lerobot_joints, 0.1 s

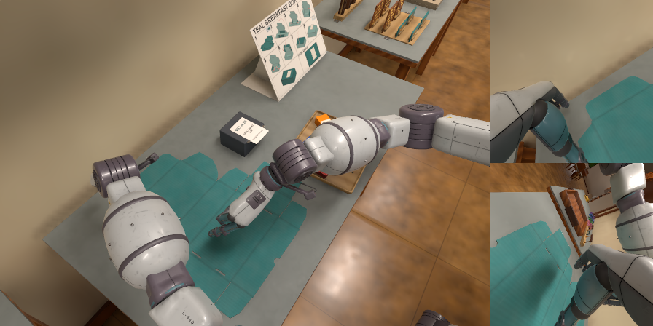R joints 88 18 -71 100 50 -55 -32, 723 214 116, 56 7 -82, -12 99 1, 85, tips 21 -14 152, 22 129 153, 8 55 93. L joints 95 38 -61 59 54 -62 26, 987 390 107, -4 -1 -100, -99 -12 4, 83, tips 22 14 152, 22 -124 154, 8 -54 94. Torso joints 444. Base. Camera 375 533 942, 42 -45 -79, -73 -68 1
{"right_j1.pos": 87.6, "right_j2.pos": 17.8, "right_j3.pos": -71.2, "right_j4.pos": 99.9, "right_j5.pos": 50.5, "right_j6.pos": -55.1, "right_j7.pos": -31.5, "right_grip.pos": 72, "right_thumb_x.pos": 21.4, "right_thumb_y.pos": -13.9, "right_thumb_z.pos": 151.8, "right_index_x.pos": 21.6, "right_index_y.pos": 129.3, "right_index_z.pos": 152.5, "right_middle_x.pos": 8.1, "right_middle_y.pos": 54.8, "right_middle_z.pos": 93.3, "left_j1.pos": 95.0, "left_j2.pos": 38.4, "left_j3.pos": -60.6, "left_j4.pos": 58.9, "left_j5.pos": 53.8, "left_j6.pos": -62.0, "left_j7.pos": 25.5, "left_grip.pos": 69, "left_thumb_x.pos": 21.5, "left_thumb_y.pos": 13.8, "left_thumb_z.pos": 151.8, "left_index_x.pos": 22.0, "left_index_y.pos": -124.4, "left_index_z.pos": 154.4, "left_middle_x.pos": 8.2, "left_middle_y.pos": -53.9, "left_middle_z.pos": 93.5, "t1.pos": 444.0, "forward.pos": 0.0, "left.pos": 0.0, "turn_left.pos": 0.0}

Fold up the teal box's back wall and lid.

{"right_j1.pos": 87.7, "right_j2.pos": 16.3, "right_j3.pos": -70.6, "right_j4.pos": 98.5, "right_j5.pos": 55.0, "right_j6.pos": -57.5, "right_j7.pos": -31.7, "right_grip.pos": 72, "right_thumb_x.pos": 21.2, "right_thumb_y.pos": -13.5, "right_thumb_z.pos": 151.9, "right_index_x.pos": 22.0, "right_index_y.pos": 129.5, "right_index_z.pos": 152.5, "right_middle_x.pos": 8.1, "right_middle_y.pos": 54.1, "right_middle_z.pos": 93.5, "left_j1.pos": 95.1, "left_j2.pos": 38.5, "left_j3.pos": -60.6, "left_j4.pos": 59.1, "left_j5.pos": 53.8, "left_j6.pos": -62.1, "left_j7.pos": 25.6, "left_grip.pos": 70, "left_thumb_x.pos": 21.5, "left_thumb_y.pos": 13.7, "left_thumb_z.pos": 151.9, "left_index_x.pos": 22.2, "left_index_y.pos": -129.7, "left_index_z.pos": 152.4, "left_middle_x.pos": 8.2, "left_middle_y.pos": -53.7, "left_middle_z.pos": 93.3, "t1.pos": 443.3, "forward.pos": 0.0, "left.pos": 0.0, "turn_left.pos": 0.0}
